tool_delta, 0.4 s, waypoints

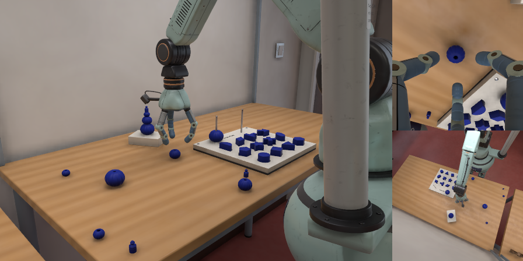R -62 300 927, 1 100 0, 67 0 75, 57, tips 0 -37 146, 31 19 146, -32 18 146. Base. Camera 365, 0 29 96, 100 0 0

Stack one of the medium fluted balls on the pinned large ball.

R500499516500501500501t500499500i501500500m499501500
